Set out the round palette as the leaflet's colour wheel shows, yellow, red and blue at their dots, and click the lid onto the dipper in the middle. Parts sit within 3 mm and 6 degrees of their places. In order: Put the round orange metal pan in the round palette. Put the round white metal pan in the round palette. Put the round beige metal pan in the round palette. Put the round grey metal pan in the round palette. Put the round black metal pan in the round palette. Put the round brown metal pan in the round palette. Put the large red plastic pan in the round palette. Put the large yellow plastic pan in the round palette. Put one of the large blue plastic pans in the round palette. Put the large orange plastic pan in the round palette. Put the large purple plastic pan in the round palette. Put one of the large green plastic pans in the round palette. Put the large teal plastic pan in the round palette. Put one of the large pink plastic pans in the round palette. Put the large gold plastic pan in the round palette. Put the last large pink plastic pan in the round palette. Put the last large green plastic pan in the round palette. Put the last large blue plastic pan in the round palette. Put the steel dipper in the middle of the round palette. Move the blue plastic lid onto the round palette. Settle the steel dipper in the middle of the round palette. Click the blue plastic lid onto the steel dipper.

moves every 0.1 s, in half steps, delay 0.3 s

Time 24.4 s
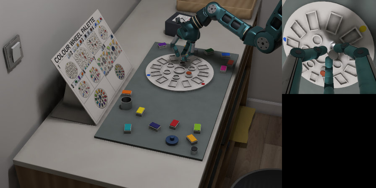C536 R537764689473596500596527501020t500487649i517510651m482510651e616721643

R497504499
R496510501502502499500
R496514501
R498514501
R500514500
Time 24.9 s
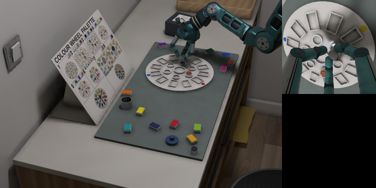C536 R537764689473596499596527501020t500487649i517510651m482510651e616721643

R500514500
R497508499
R496502501499500503500
R498500501500500510500
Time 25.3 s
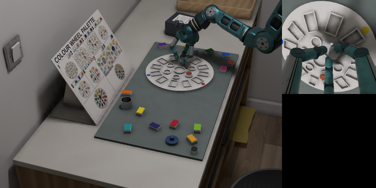C536 R536768689474596500596526501020t500487649i517510651m482510651e616721643

R503502501501500516500
R506506498501500519500
R507506500501500519500
R503506501501500512500
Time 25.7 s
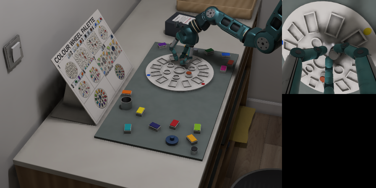C536 R535769689471596500596529501020t500487649i517510651m482510651e616721643

hold
R500500500498500501500
R500500500
hold
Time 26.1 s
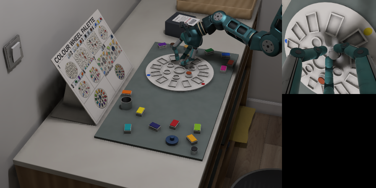C536 R536769689459591501591541501020t500487649i517510651m482510651e621723640

hold
hold
R500502500t500497501i494497497m506497497
Rt500490503i501501500m499501500
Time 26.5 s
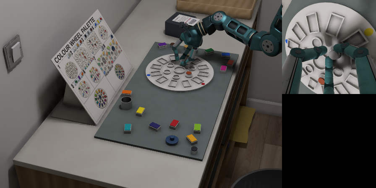C536 R536769689459591500591541501020t500487649i517510651m482510651e621723641

R500500500t500486503i506504501m494503501
R500498500i507504501m494504501
R500494500i507504501m494504501
R502480506501500497500i503502500m497502500
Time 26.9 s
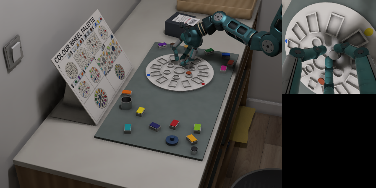C536 R536770689459591500591541501023t500483650i518510651m482511651e621723641

R504468517500502493500m499500500
R510472546500508486500i499500500
R517488575500512476500
R520496590499514470500
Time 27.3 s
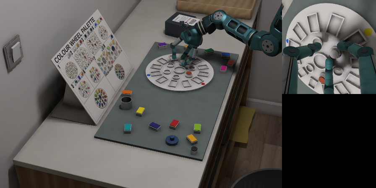C536 R536768690460592500592540501040t500472652i525514652m475514652e620723641

R520498590496518469500
R519498584496520469500
R519498577495520472500
R517498564496516476500
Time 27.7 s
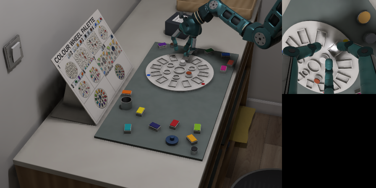C536 R540764704475597502597525493040t500472652i525514652m476514652e614719651

R513498547498512482500
R505498525499508491500
hold
hold
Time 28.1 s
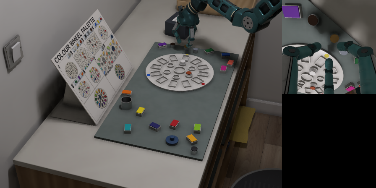C536 R545764721496600500598504479040t500472652i524514652m476514652e605709664

hold
R500512500t500501500i498499500m502499500
R499524503502500499500t500503499i496498499m503498499
R501526504t500501500i499499500m501499500
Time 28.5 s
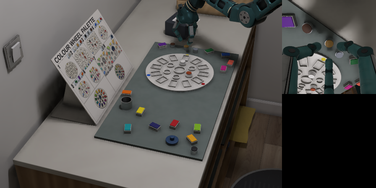C536 R546764724500600500597500475040t500472652i524514652m476514652e603706667

R498524504t500502499i497498499m503498499
R498522501t500500501i501500501m500500501
R500520500
R500516500
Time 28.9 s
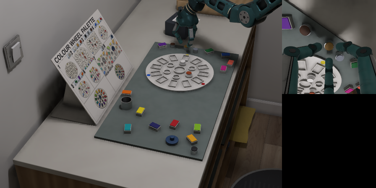C536 R546768724500600500597500475035t500474652i522513652m478513652e603706667

R500510500
R500506500
hold
hold
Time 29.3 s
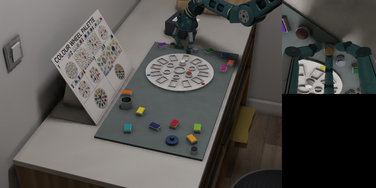C536 R545772725500600500597500475035t500474653i523513653m478513653e602705668

hold
Rt500506500i495497500m505497500
R501500502
Rt500506500i495497500m505497500
R500498500t500506500i494497500m505497500
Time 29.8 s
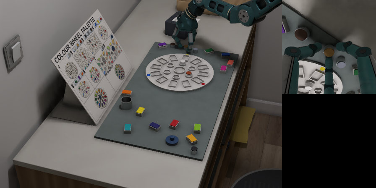C536 R545773725500600500597500475035t500474653i523513653m478513653e602705668

Rt500502499i497498499m503498499
R499500498t500505498i493496497m507496497
Rt500508496i489494494m511494494
Rt500509496i489494494m511493494
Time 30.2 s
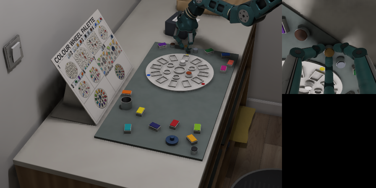C536 R546773725500600500597500475022t500482653i517510653m483510653e602705668

hold
R500496500
R501482497500498500500
R501466487501494502500
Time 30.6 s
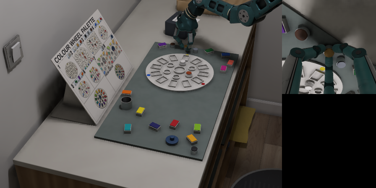C536 R545773725500600500597500475019t500483652i515509652m484509652e602705668

R503464462501486504500
R503472433502478506500
R505480415503472508500
R506484406501468509500
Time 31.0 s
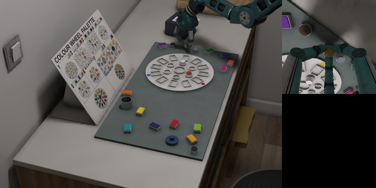C536 R545769724500600501597501477019t500483652i515509652m484509652e603707667

R505490405498468508500
R505496405498468508500
R504502407498470508500
R505506412497472507500
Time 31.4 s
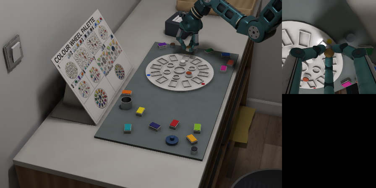C536 R547763704493600502600507500019t500483652i515509652m484509652e610716655

R505508426496478505500
R503508444495484503500
R501506470497490502500
hold
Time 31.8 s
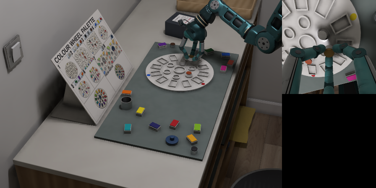C536 R548764684487599499597513521019t500483652i515509652m484509652e617721643

hold
hold
R500504500
R500510500
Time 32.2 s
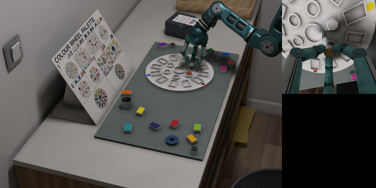C536 R548765679485599497595515527019t500483652i515509652m484509652e619723640

R501514502
R499516503
R500514500
R500512500
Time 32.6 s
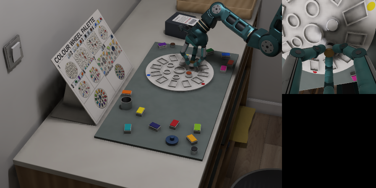C536 R548766679486599497595515527019t500483652i515509652m484509652e619723640

R503508501
R506504501501500497500
R503502501502500492500
R497502499504500485500
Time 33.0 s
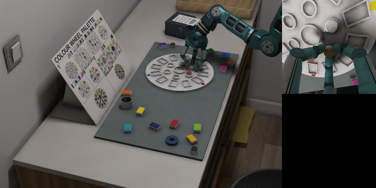C536 R548769679486599497595515527019t500483652i515509652m484509652e620723640

R494504499506500481500
R494506499505500482500
R497502499502500489500m510493494
Rm510493494
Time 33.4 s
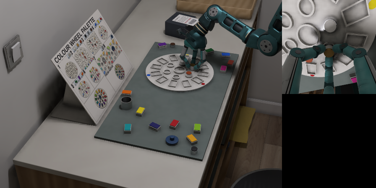C536 R548770679493600499596507527019t500483652i515509652m484509652e618722640

Rm510493494
R500500500m510493495
Rt500506497i493496496m508494496
R500502500t500502499i498499499m503498499
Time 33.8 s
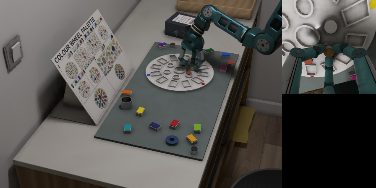C536 R548771679500600500596500527019t500483652i515509652m484509652e615721642

Rt500499500i501500500m499500500
Rt500499500m499501500
R500498500t500498500i501501500m498501500
Rt500498500i502501500
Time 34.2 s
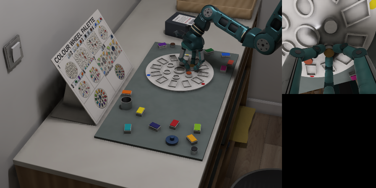C536 R548771679500600500596500527020t500482652i516509652m484509652e615721642

R500494500t500494500i506503500m495503500
R501476504t500494500
R503462515502496499500
R507464546503488498500
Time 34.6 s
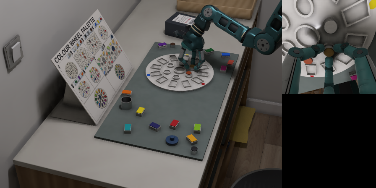C536 R548771679500600500596500527025t500480652i518510652m482511652e615721642

R513474576505480497500
R518484594505476497500
R518490601503476498500
R518498601500480500500
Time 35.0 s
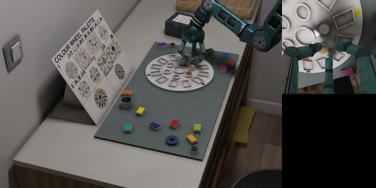C536 R549764686501600502594498533035t500474652i522513652m477513652e613720645

R518506594496484501500
R517510578494490502500
R512510557494494502500
R506506530
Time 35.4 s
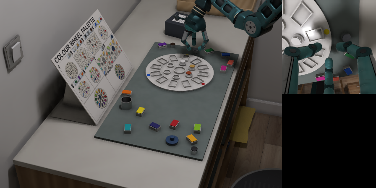C536 R553762708501600504588497548036t500474652i523513652m477513652e608713659

hold
hold
hold
hold
